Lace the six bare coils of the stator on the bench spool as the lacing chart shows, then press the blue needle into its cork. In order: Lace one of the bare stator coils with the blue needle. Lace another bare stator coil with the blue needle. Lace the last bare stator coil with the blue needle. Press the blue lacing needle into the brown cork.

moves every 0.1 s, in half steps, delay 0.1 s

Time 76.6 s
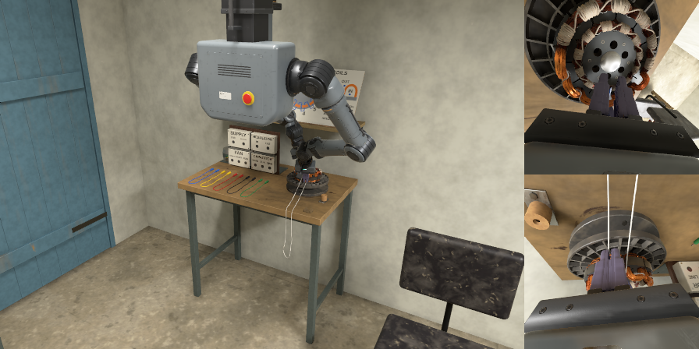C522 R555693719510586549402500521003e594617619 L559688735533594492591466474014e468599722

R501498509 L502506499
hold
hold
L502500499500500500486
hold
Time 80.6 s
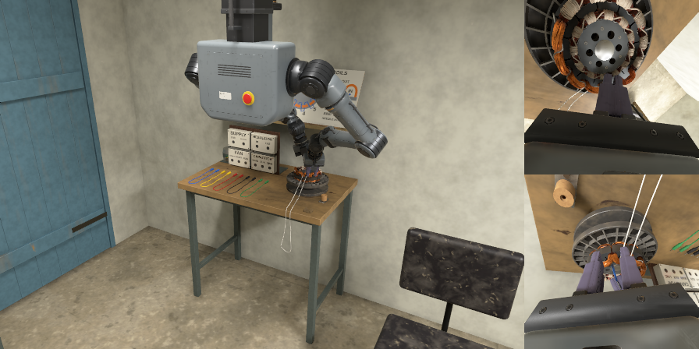C522 R561683715497588548400500495028e603611614 L561681733534594499594466499003e466601721

R501504518
R503500510
R499500503498500501500
hold
hold
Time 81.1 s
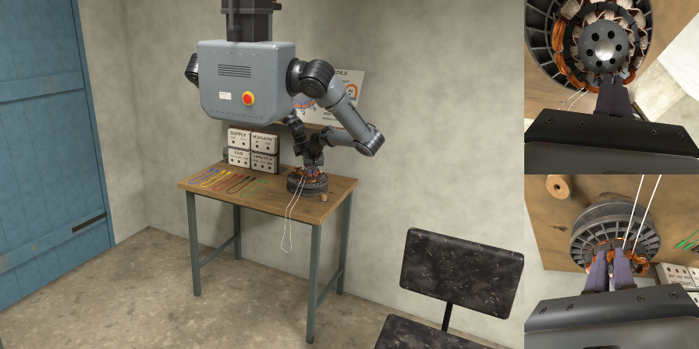C522 R561684718497588547400500495014e602611618 L561681733534594499594466499003e466601721

R500500500500500500486
hold
hold
hold
L500500500500498500517
hold
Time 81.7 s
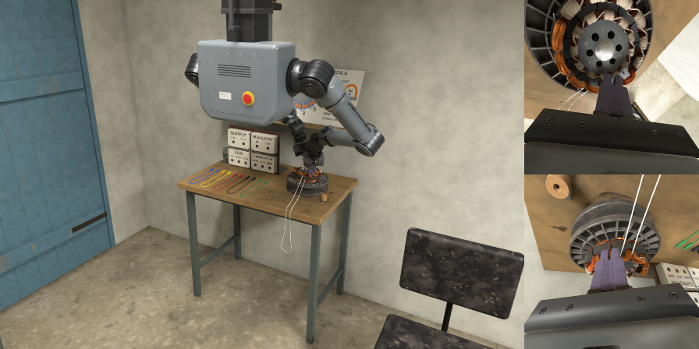C522 R561684719497588547400500495002e601611619 L561681733534594499594466499003e466601721

hold
hold
hold
hold
R500500493 L500498500500500500524
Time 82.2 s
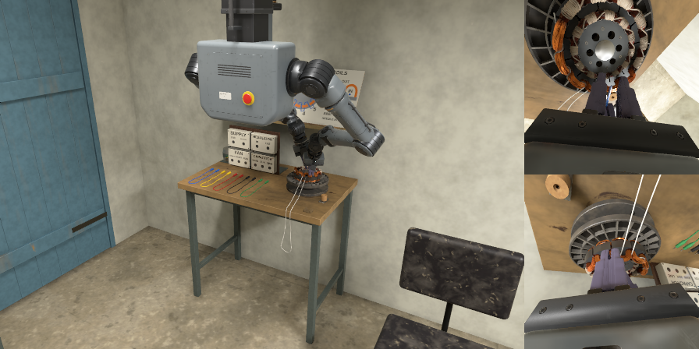C522 R561684719497588547400500495002e601611619 L561681733534594499594466500020e466601721

R502500464 L500494500
R506498434 L498490501500496500500
R507500420 L498496504503484501500
R509500419 L497506506503474501500
R514500411499502503500 L495510507503468501500
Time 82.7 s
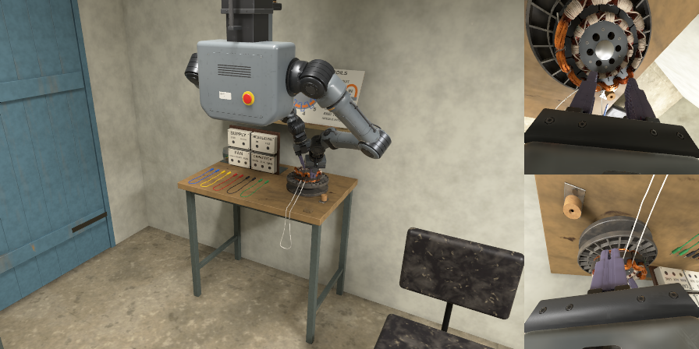C522 R562683706498588547400500495002e606610608 L561680734534594502594466505044e465601721

R520502401497506506500 L495508507503470501500
R524504397495506507500e532458419 L498506504500482500500
R525502398495506507500e531450422 L499502503500494500500
R527502399497508506500e526448421
R525506396497506506500
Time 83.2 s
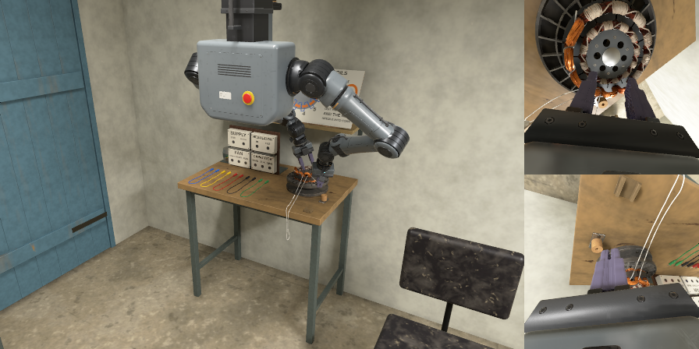C522 R567684679495589545400495500002e614600586 L560682735532594509591467523044e464603720

R524504397495506507500
R526502397495506507500
R526502397497506506500 L500500500
R525504396498506508500
R524504397496506509500
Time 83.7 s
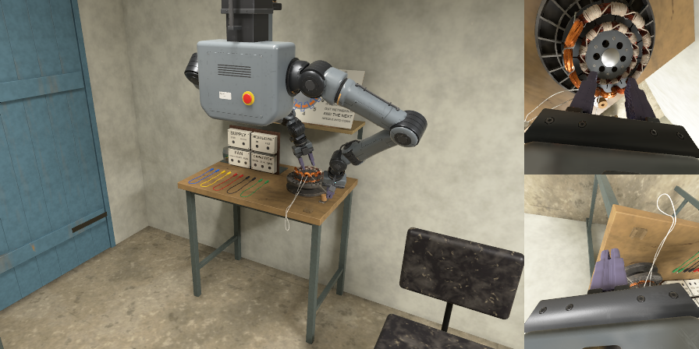C522 R574685650492591542401488507002e619582566 L560681735532594509591466523044e464603720

R525500398494506506500
R525500398489502501500
R522502398483498498500
R522502398474494494500
R522500398469490490500
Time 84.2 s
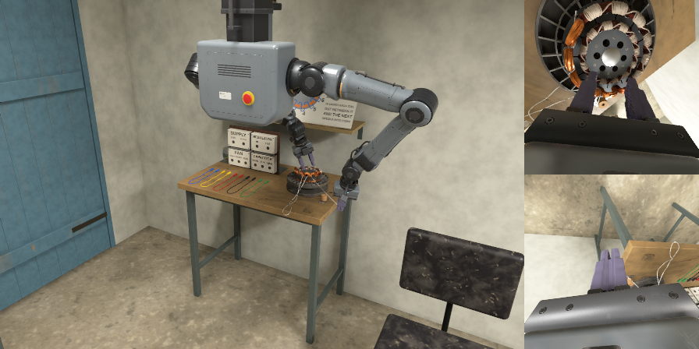C522 R581685618490595531402486511002e621561556 L560682735532594509591467523044e463604720

R522500398468490488500
R521498396466490489500
R521496396467488491500
R522496398467488491500
R521496396466490489500
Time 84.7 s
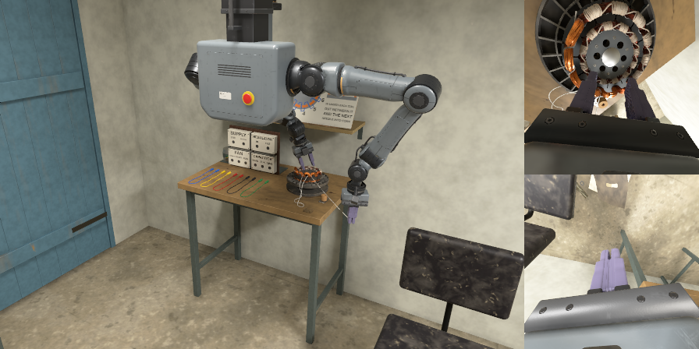C522 R587685592497600504400497504003e621553556 L560682735532594509591467523044e463604720

R521496396466490489500
R522494398468488488500
R525494398468488488500
R524494397471492489500
R521494396478496490500
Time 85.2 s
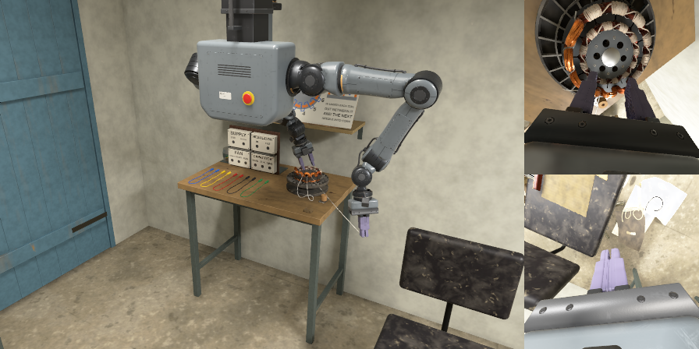C522 R593683561510595470401507491003e621551555 L560682735532594509591467523044e463604720

R521494396486500492500
R522494393492504493500
R523496395493506492500
R521496396495506491500
R521494396495506491500
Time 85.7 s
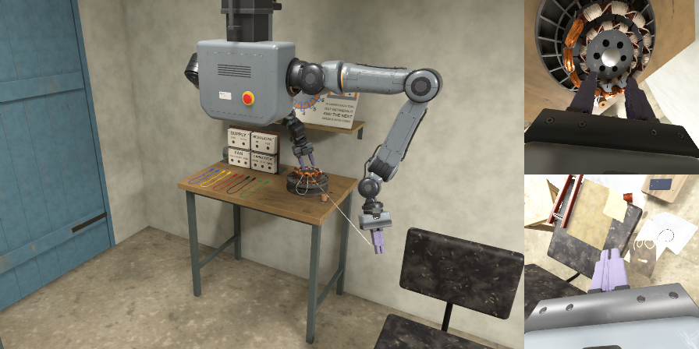C522 R599682534515590460401513492003e621547555 L560682735532594509591467523044e464604720

R523494395493504492500
R521496396493504492500
R519496397495506491500
R521494396495506491500
R521494396493506492500
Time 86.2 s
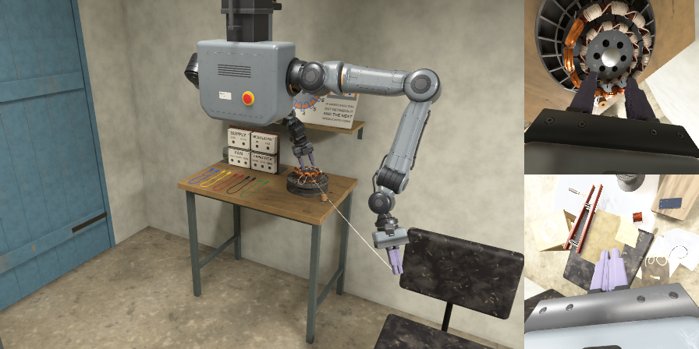C522 R604681504520586454402521496003e620550553 L560681735532594509591467523044e463604720

R521494396493506492500
R519496400494504494500
R515496425495502496500
R508498458498502497500
R504498484
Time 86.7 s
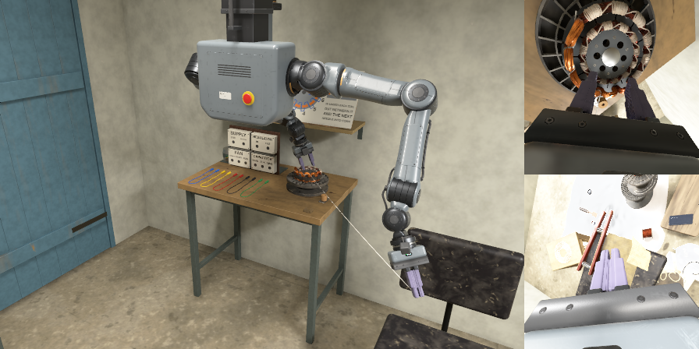C522 R610680478523583449404526499003e617558550 L560682735532594509591467523044e463604720

R500498493
R501498495497500499500
hold
hold
R493502543502498503500
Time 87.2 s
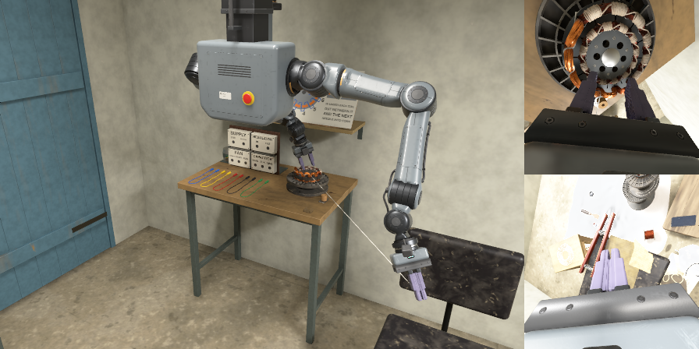C522 R610680476524582448404527499003e617558549 L560681735532594509591467523044e463604720

R486504589504496507500
R484508608505496509500
R482510609507494508500
R483508607507494508500
R483508607507494508500
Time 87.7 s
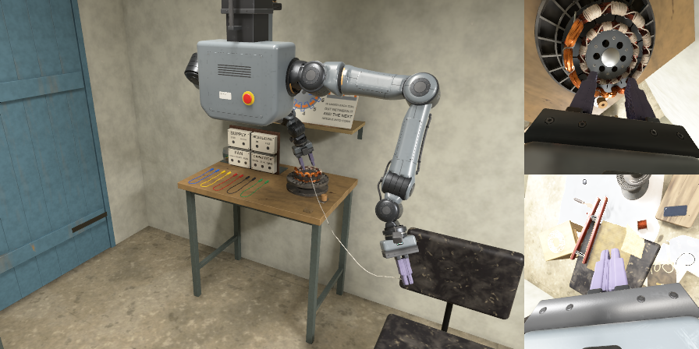C522 R607681497521585452403522497003e619551552 L560681735532594510591467523044e464604720

R484508606507494508500
R482508605507496508500
R482506605505496509500
R484506606505494509500
R484508606507494508500
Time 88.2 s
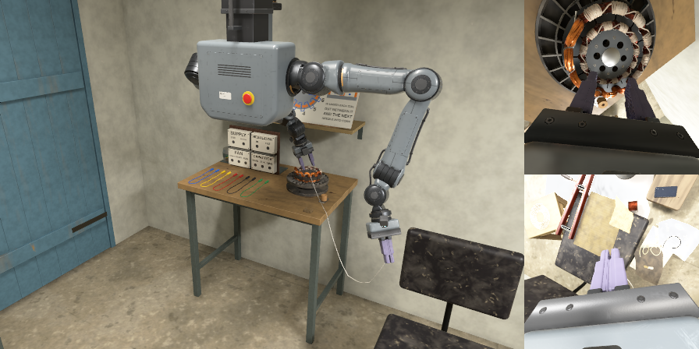C522 R602683530516590459401514492003e621548555 L560682735532594509591467523044e464604720

R482508605507496508500
R482508605508496507500
R482508605511498507500
R482508605519504510500
R482508605529510511500
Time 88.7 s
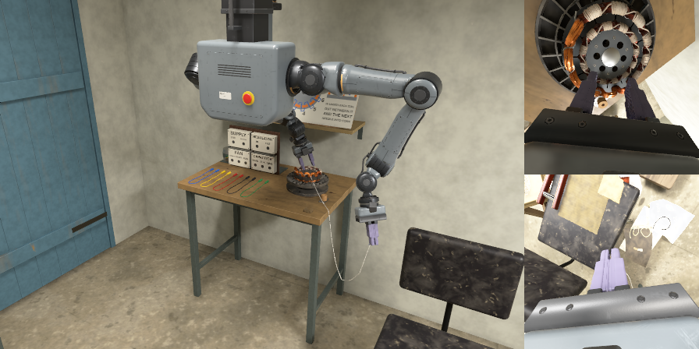C522 R597684557512593466401509490003e621552555 L560682735532594509591467523044e464604720

R483508604532512512500
R483508604532510512500
R480506606534510511500
R482506605533512509500
R483506604533512509500
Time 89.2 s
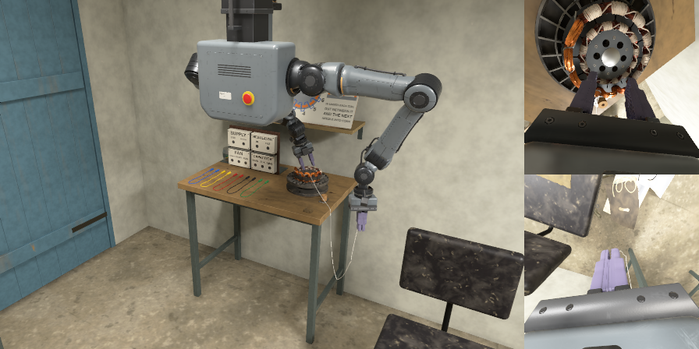C522 R592686586500600494400500501003e621554556 L560682735532594509591467523044e464604720

R483504607534512511500
R484502606534510511500
R483504604532510512500
R483504604531510510500
R483502604530508508500
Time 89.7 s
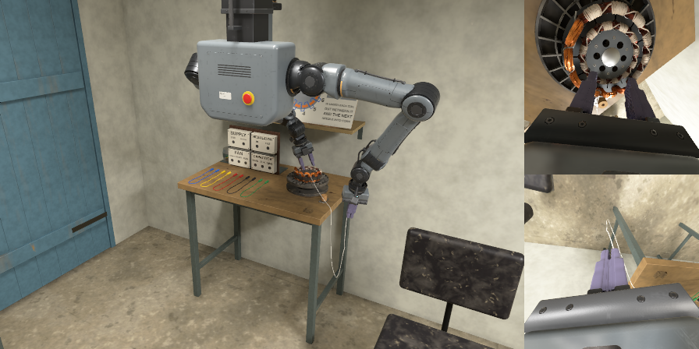C522 R588688616491596526401488510003e621561557 L560682735532594509591467523044e464604720

R483502604522496501500e499552522
R483504604511484496500e499560535
R484504608508480493500
R483506604507480492500
R483506604507480492500
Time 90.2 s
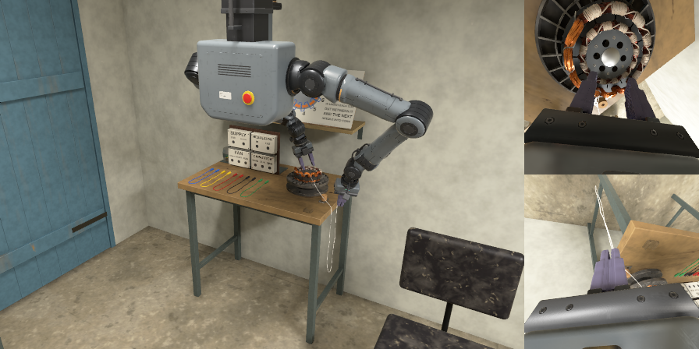C522 R584689645488590542401486501003e620577564 L560681735532594510591467523044e464603720

R483504604508480493500
R484504606508480493500
R483504604507478492500
R482504605508478491500
R482506602509480492500e485540578
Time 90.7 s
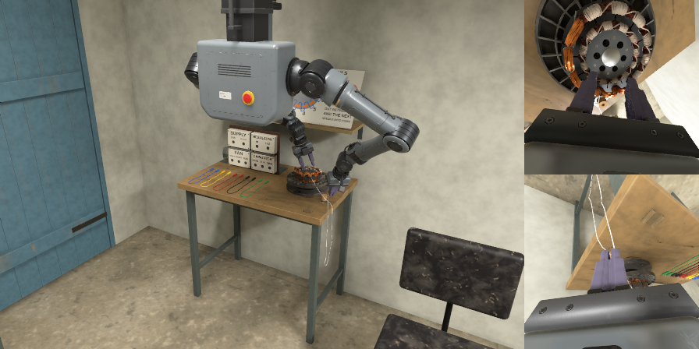C522 R579690675486588545402494480003e617595580 L560682735532594509591467523044e464603720

R483508591506486494500
R482510577
R480512569500498500500
R478514563
R486510545
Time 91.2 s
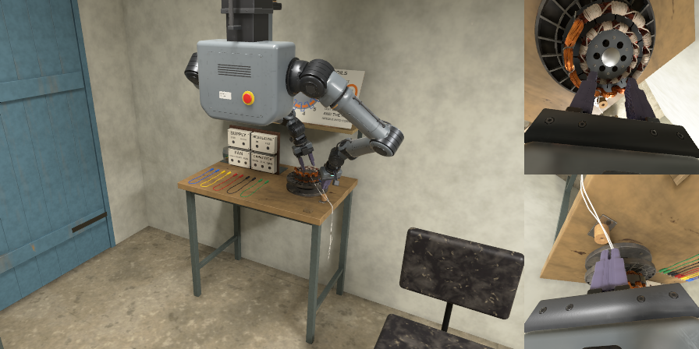C522 R573693701484587547405499469003e610606603 L560682735532594509591467523044e464603720

R492504523
R498502508
hold
hold
hold
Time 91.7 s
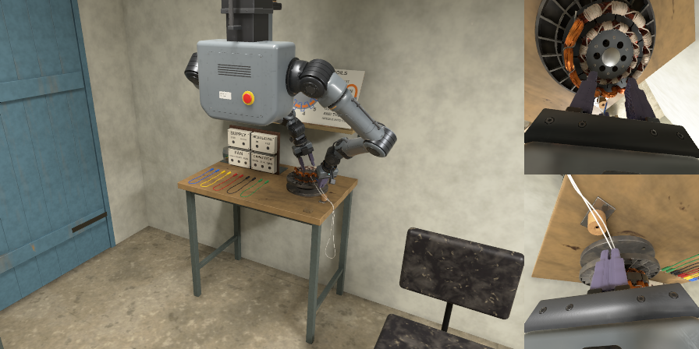C522 R572694706484587547405499469003e608607606 L560682735532594509591467523044e464603720

hold
R496500514 L503502501500500500470
R491502528 L503506501
R489500534 L501506502
R491498528 L501506502
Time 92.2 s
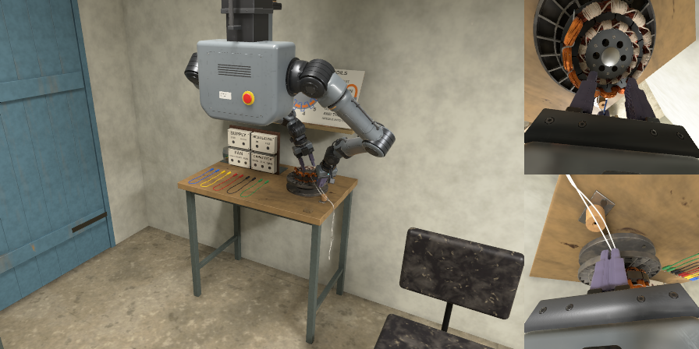C522 R571695709484587547405499469003e607608609 L560682735532594509591467523044e464603719

R492496526 L504510500
R492494526 L504512500
R490494527 L505514501
R490494527 L505518501
R492494526 L505518501
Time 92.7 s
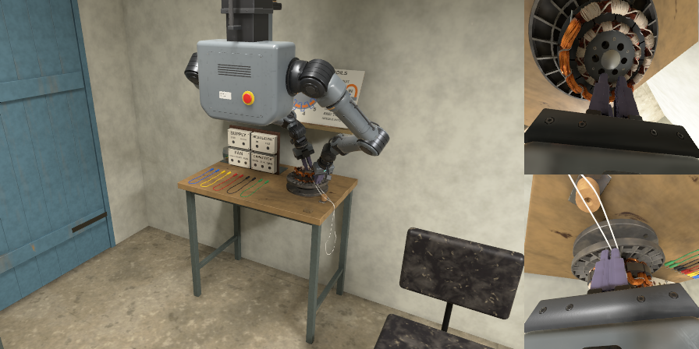C522 R568694716484587547405499469003e604609615 L561685735532594509591467523014e466604719

R493494525 L505518501
R494496517 L505512501
L503506501
R498500501
hold
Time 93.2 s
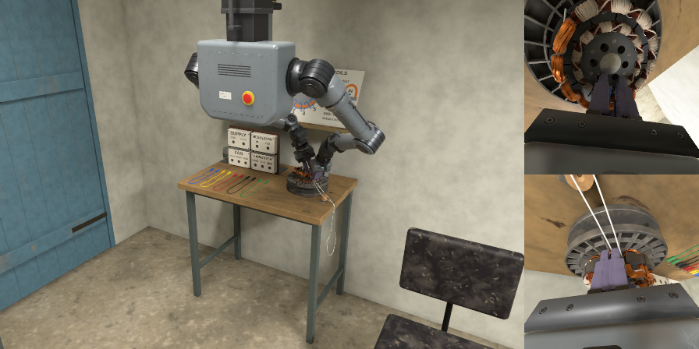C522 R567692722484587547405499469003e602609620 L563689736532594509591467523014e468604717

L500500500500500500486
hold
hold
hold
hold
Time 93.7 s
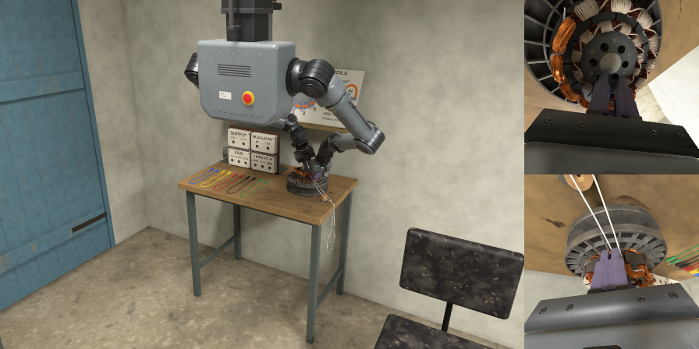C522 R567692722484587547405499469003e602609620 L563689736532594509591467523010e468604717

hold
R500500500500500500511
hold
hold
hold
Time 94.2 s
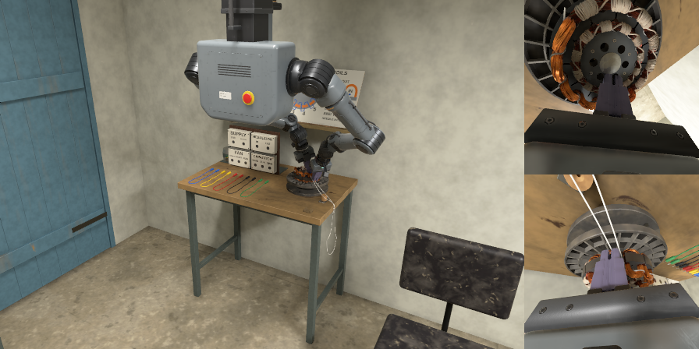C522 R567692722484587547405499469003e602609620 L563689736532594509591467523002e468604717

hold
hold
R502498499 L499500503
R504486491 L496494516508500502500
R506474483500500500514 L491486528514500504500
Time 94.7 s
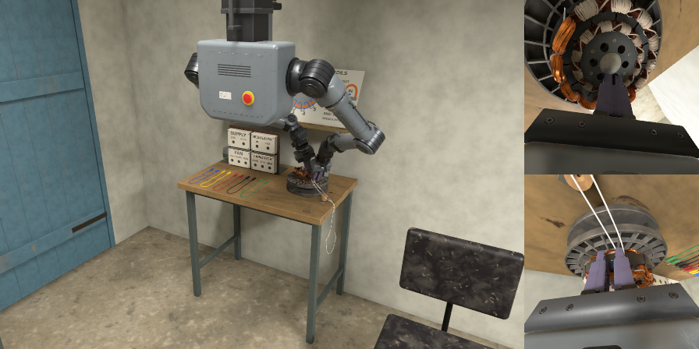C522 R567692722484587547405499469014e602609620 L563689736532594509591467523002e468604717

R511472480499498498500 L490480531514500504500
R515474482499494498500e525480488 L491476528512500505500
R521478488500484500500 L496470516506498503500
R528480493500474500500 L503466501500494500500
R530484492497468499500 L510478485494484497500
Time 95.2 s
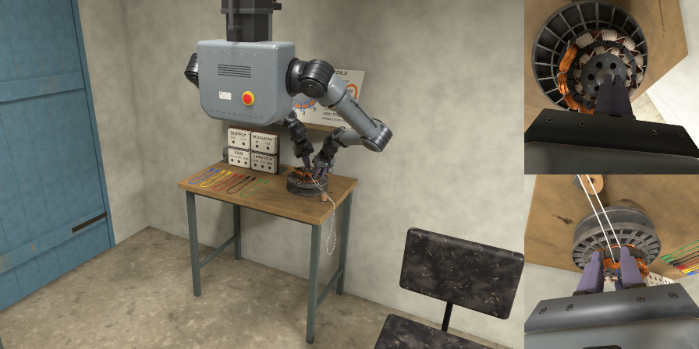C522 R570685717482587546407500463028e608605616 L560683743529594520592467520002e466602720

R529486495497470499500 L518496471488474495500
R519492496498482501500 L521504465484468493500
L520506466486470492500
R497500499500500500500 L510504478491482496500
hold
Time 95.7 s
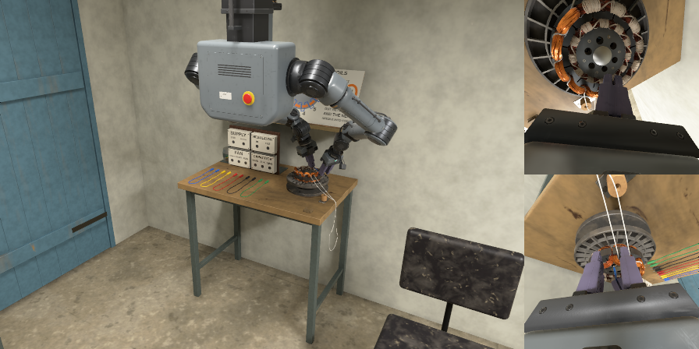C522 R576682716473587541416500445028e612600618 L565681736530594517583466544002e469605716

hold
hold
hold
hold
hold
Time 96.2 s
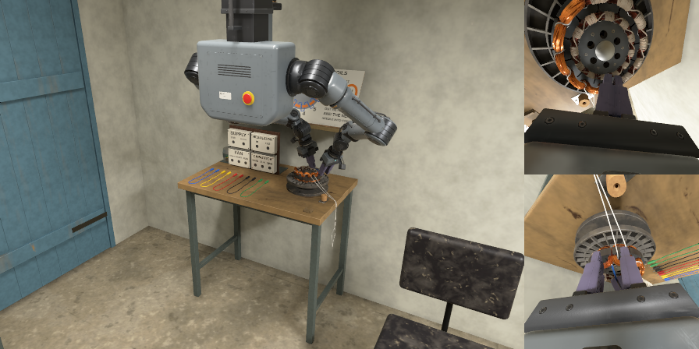C522 R576682716473587541416500446028e612600618 L565681735529594516582467547002e469605716

L501498502
hold
hold
hold
hold
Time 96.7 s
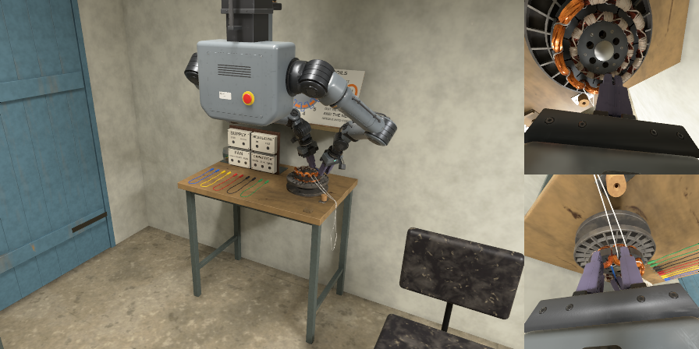C522 R576682716473587541416500446028e612600618 L565681735530594516582467547002e469605716

hold
R499500503500500500486
R495502512
R491506521
R488508528 L500500500
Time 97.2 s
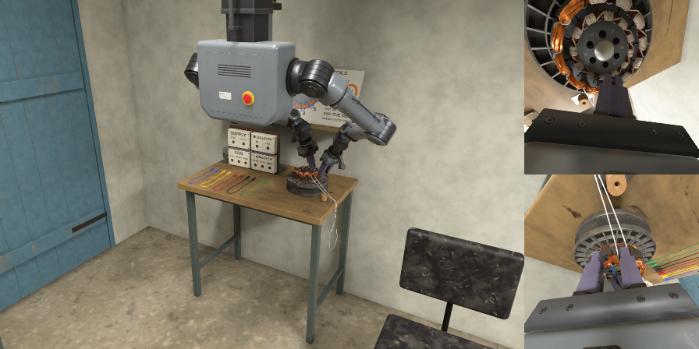C522 R575682717473587541416500446028e611600619 L565681735530594516582467547003e469605716

R487506526
R493504516
R497502506
R499500503
hold
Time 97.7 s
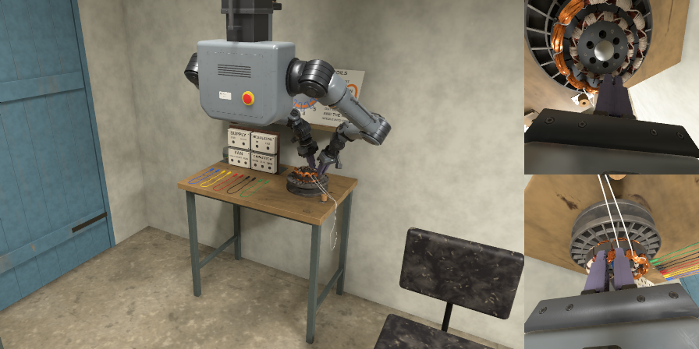C522 R573684722473587541416500446014e608602624 L565681735530594516582467547003e469605716

hold
R500500500500498500486
hold
hold
hold
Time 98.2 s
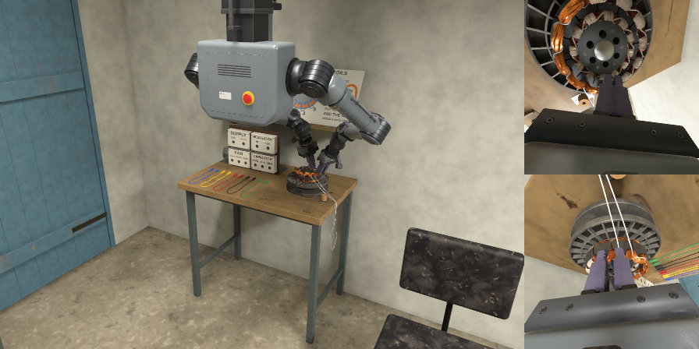C522 R573684722473587540417500445013e608601624 L565681735530594516582467547003e469605716

hold
hold
L500500500500500500517
hold
hold
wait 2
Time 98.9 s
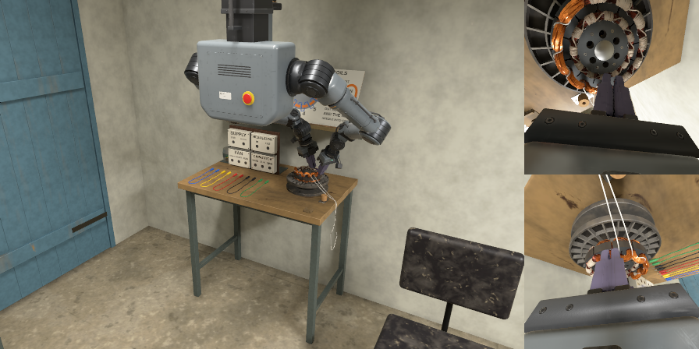C522 R573684722473587541417500445002e608601624 L565681735529594516582467547013e469605716

hold
R504500495 L500500500500500500524
R518498471 L498494501
R534498446 L498490501502496499500
R544498436 L498496501503484501500
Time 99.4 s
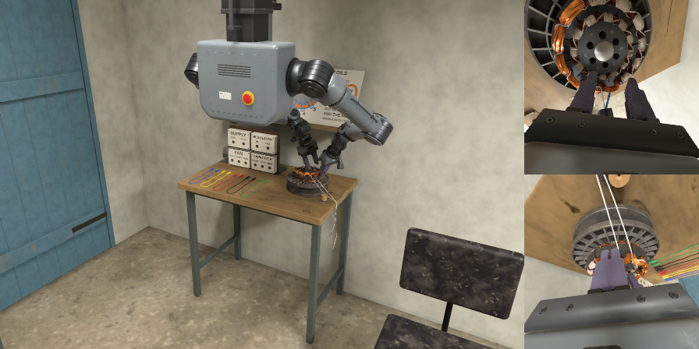C522 R576683718473587541417500445002e609601622 L565680735530594516582466547044e469605716

R546498435499500498500 L494506501501472502500
R553498428499502489500 L493508504501468502500
R559500422498504480500 L491510505501470502500
R566500418498504476500e527466431 L494506501501482502500
R568500417497504474500e526462432
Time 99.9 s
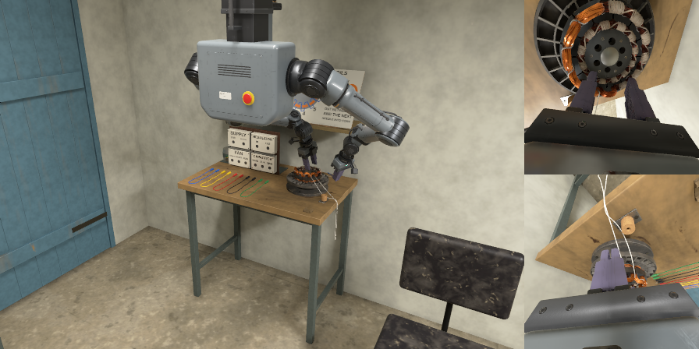C522 R590683698483590540416508447002e617596603 L563681736523594524568467565044e470608713

R569500419498506473500e521462433
R566500418498504473500
R568498417497504474500
R568498417497504474500
R568498417498504473500
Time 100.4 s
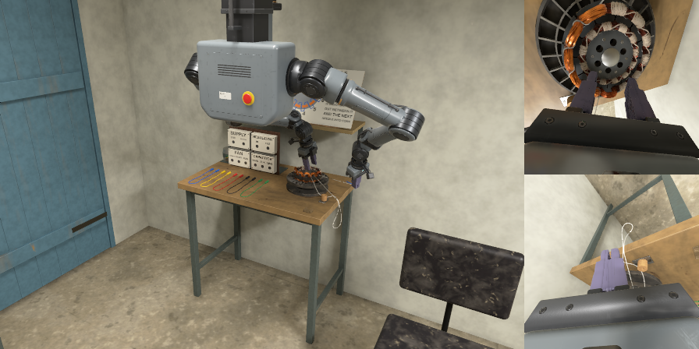C522 R609683675508592538418528450002e623585584 L563681736523594524568467565044e470608713

R568498417499506475500
R568496417498506476500
R568494417497504474500
R568494417493504479500
R567496416488506486500
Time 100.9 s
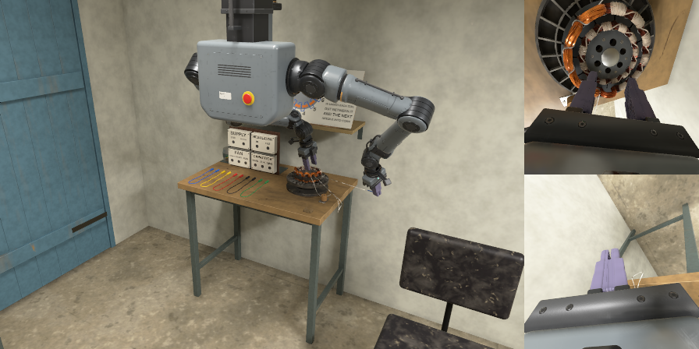C522 R628682651532588534425546452002e623573569 L563681736523594524568467565044e470608713

R565494417487508489500
R564494415486508492500
R565494412485508490500
R566492414485508490500
R564492415486508492500
